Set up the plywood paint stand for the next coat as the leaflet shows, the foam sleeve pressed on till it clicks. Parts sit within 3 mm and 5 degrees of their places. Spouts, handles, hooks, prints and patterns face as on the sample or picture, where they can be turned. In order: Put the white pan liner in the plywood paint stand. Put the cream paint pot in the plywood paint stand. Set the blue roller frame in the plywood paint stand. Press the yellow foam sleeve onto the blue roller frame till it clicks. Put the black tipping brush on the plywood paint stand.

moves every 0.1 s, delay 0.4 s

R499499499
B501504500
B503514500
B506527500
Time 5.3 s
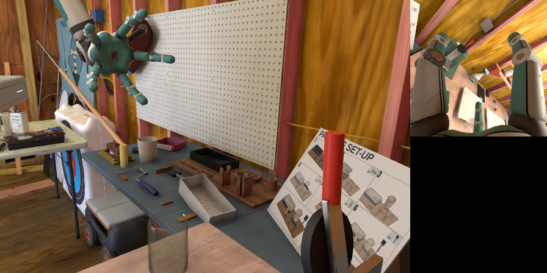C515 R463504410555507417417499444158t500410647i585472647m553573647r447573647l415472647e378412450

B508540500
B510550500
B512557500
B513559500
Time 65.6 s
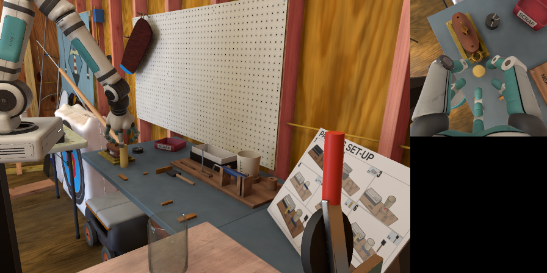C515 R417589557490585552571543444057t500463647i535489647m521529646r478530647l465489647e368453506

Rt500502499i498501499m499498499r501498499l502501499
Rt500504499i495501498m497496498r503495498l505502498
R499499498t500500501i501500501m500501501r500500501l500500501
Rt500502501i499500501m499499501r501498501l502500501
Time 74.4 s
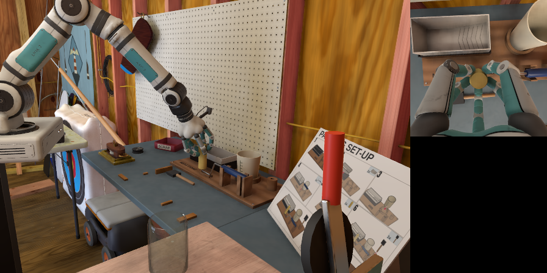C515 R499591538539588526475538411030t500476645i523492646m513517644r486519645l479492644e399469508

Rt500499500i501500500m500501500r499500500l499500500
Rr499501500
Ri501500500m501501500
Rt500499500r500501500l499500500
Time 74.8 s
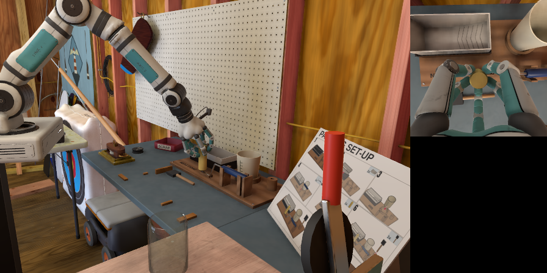C515 R499593538539589525476536410031t500475645i523492646m513517644r486519645l479492644e400469508

Rt500497500i503499500m502502500r498502500l497499500
Rt500492500i507498500m505506501r496506500l491497501
Rm505508501l491498501
Rt500495501i506498501m505507502r497505501
Rt500498501r498503501l496500501
Rt500499501m502503501r499502501
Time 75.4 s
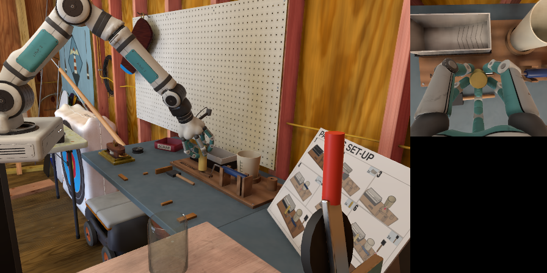C515 R499593538540588525476536410039t500471646i527491646m515520645r483522646l475490645e400469508

Rt500499500
Rl499500500
hold
Rl499500500
hold
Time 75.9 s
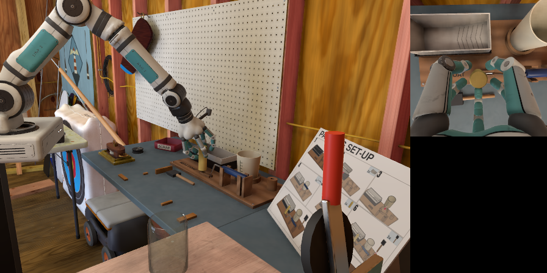C515 R499593538540588525476536410053t500465646i533489647m521528646r480528647l467489646e400469508

hold
R498492498
R495483497500501500500
R490472496500502502500
R485467497500504505500
R483472499499507507500
R482483501498509509500
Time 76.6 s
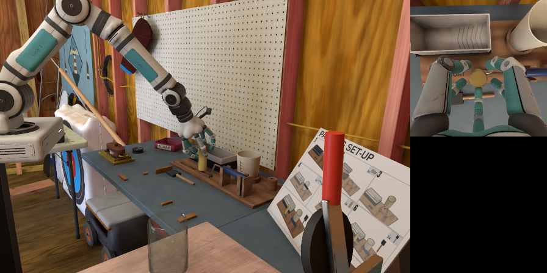C515 R498590538540588524475536410053t500465646i533489647m521528646r480528647l467489646e397467508

R485491502498508508500
R490494501499506505500
R494497500500503503500
R497499499500501501500
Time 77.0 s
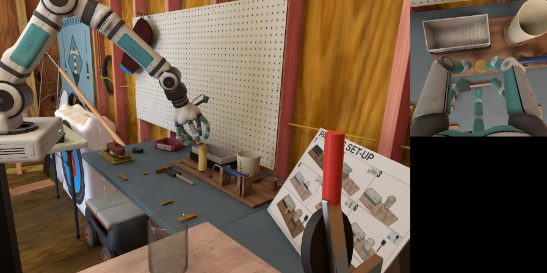C515 R491579537533592520463532413053t500465646i533489647m521528646r480528647l467489646e389462507

hold
R500499499500500500500
hold
Ri501500500r499501500
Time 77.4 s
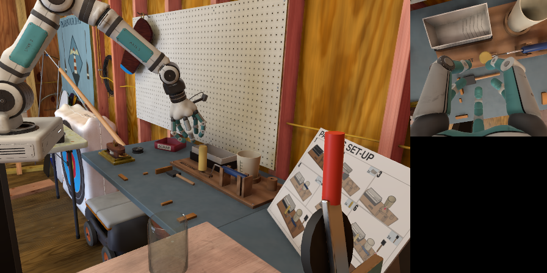C515 R489578538530594517457529414053t500465646i533489647m521528646r480528647l467489646e388461508

Rt500492503i512496503m505506503r495507503l488496504
Rt500474506i534489504m515521505r485521505l461487504
Rt500456503i556482496m523532503r476534503l436479493
Rt500455497i560480486m527538497r475535498l434479481
Ri543486484r480528495
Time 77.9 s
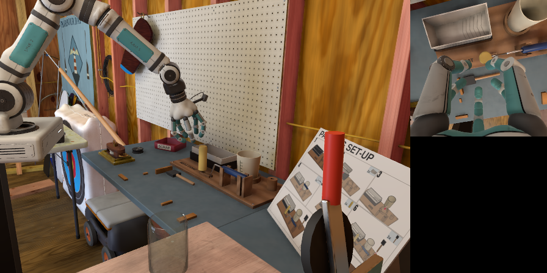C515 R489578538530594517457529414054t500465646i533489647m521528646r479528647l467489646e388461508

Rt500485495i523492487l479493485
Rt500494498i512496491m505506498l492497492
Ri509497493r498502499l496498496
Rt500502501i508497494m500499500r500500499l495498495
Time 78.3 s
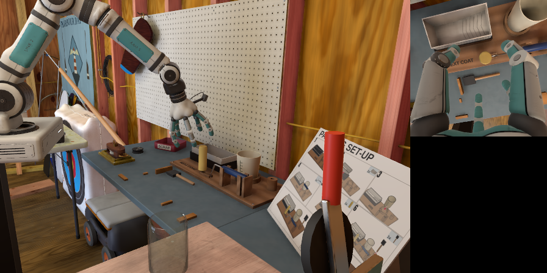C515 R489578538530594517457529414140t500419649i591471644m545562650r455562650l401468641e388461508

R497500499500501499500t500514500m497496500r502496499
R494502500501503498500m495493500r505494500l496499496
R490504501502505496500t500511500m494492500r506492500
R487506501502507494500t500506500m493491500r506492500
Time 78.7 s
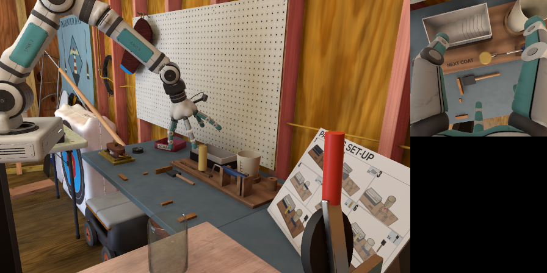C515 R489578538530594517457529414158t500409646i609465632m553573647r447573647l392465633e388461508

R485509501502508494500t500505500m493491500r506491500
R485510501502508495500t500504500m493491500r506491500
R485513501502508499500t500504500m494491500r507491500
R486515502501508503500t500505500m494491500r507491500
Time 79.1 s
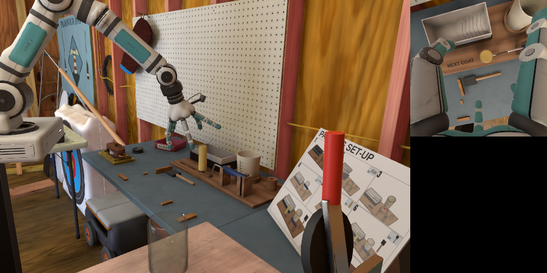C515 R486579538535592517454532418141t500424647i613463629m547564647r453565647l391464632e385459508

R488516502499507506500t500507500m493491500r507491500
R489515501498506507500t500507500m493491500r507491500
R491513501498505508500t500508500m493491500r507491500
R492511500498505509500t500508500m493491500r507490500
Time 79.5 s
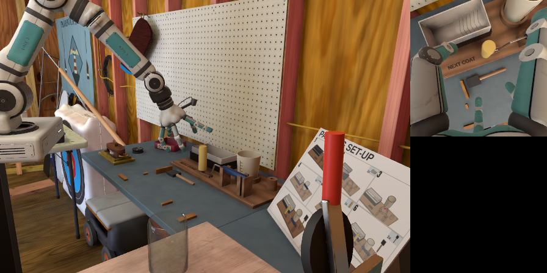C515 R480585539540590514445536425120t500429647i613463629m539554647r460555647l391465633e383459509

R493511500498504509500t500508500m493491500r507490500
R494511500498504509500t500508500m493490500r507490500
R494511500498504509500t500509500m497495500r503495500
R494511500497503509500t500510500m497495500r503495500
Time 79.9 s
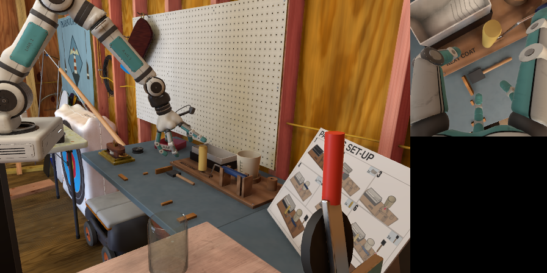C515 R476591540531595509435528429097t500438647i613463629m531543647r468544647l391465633e387461512

R494512501497503509500t500511500r502497500
R494513501497504509500
R494513500498504507500t500504499m497496499r503496499l497499497
R495513500498502506500m499499500r501499500
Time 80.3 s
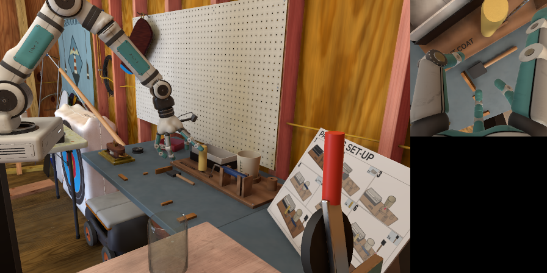C515 R473597540518598504428516433075t500449647i613463629m525534647r475535647l391465633e392465514

R497510499t500501500
R499506499500501501500t500504499i499501501m498498499r502498499
R500502499500501500500t500508498i497501503m497495498r504495498l500500499
Rt500501500i500500499m501501500r500501500l496499496
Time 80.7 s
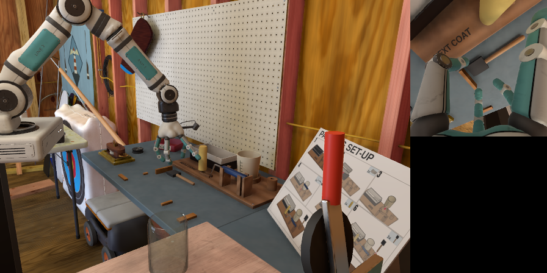C515 R470603541506600499423504436063t500458647i613463629m523531647r477531647l391465633e398470517

R499499499t500500501r498502501l498499498
Rl495498495
hold
R500503499i502499498l497499498
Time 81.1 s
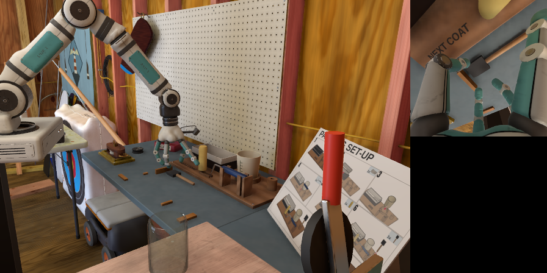C515 R470605541504600498422502437055t500463645i611464631m521528646r480528646l392465634e399471518

R500508499
R500515499l496499496
R500520498t500501500i504499496m499499500r501499500
R500518498t500502499m498498499r502498499
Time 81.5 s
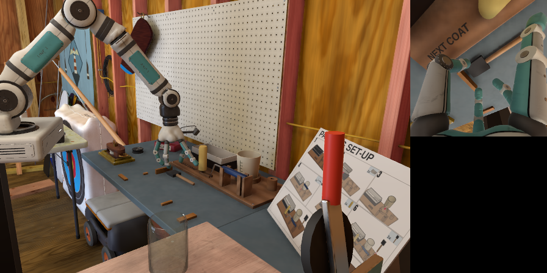C515 R470606541504600498422502437061t500461647i609464633m523531647r477531647l392465633e400471518

R499513499t500501500m499499500r501499500
R499506499t500502500m499499500r501498500
Rt500505499i502500498m498497499r502497499l503501503
Ri498501502m497496499r503496499l506502505
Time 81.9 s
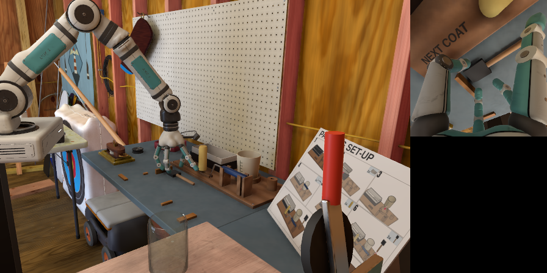C515 R470613541504600498422501437061t500462647i609464633m523531647r477531647l388464630e404475519

Rt500506498i496501503m497495498r504495498l506502505
Rt500504499i496501503m497496499r503496499l506502505
Rt500499501i507498494m500501501r500501501l495498496
Rt500500502m499499502r501499502l494498495
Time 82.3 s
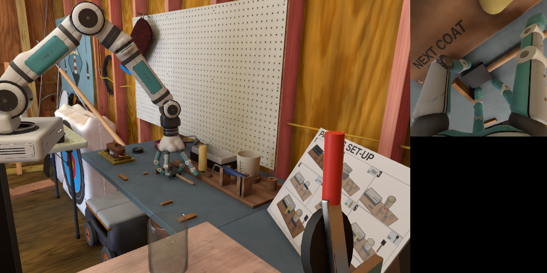C515 R470615541504600498422502437054t500465646i608465634m521529646r479528646l389464630e404476519

Rt500501502
Rt500503501m498497501r502497501
Rt500505500m497496500r503496500
Rt500503500m498498500r501498500
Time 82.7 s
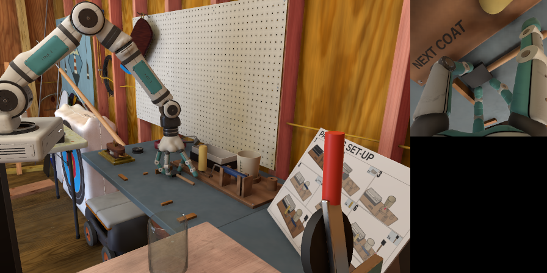C515 R470615541504600498422502437047t500469645i608465634m519526646r482526646l391464633e404476519

Rt500504498i500499500m498497498r502497498l501500501
Rt500507497i497501503m497495497r504494497l506502505
Ri493502506
Rt500507497m497495498l506502505
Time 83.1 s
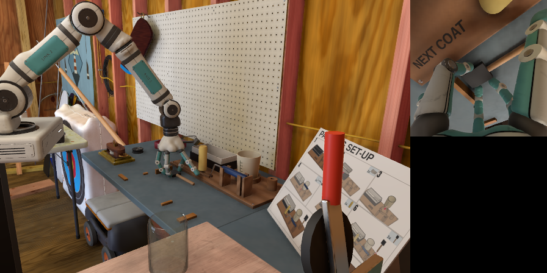C515 R470615541504600498422502437043t500471647i612464630m517524647r483524647l387463629e404476519

Ri493502506l506502505
Ri494502505l506502505
Ri494502505l506502504
R499497499l506502504
R499495499r503494498l506502504
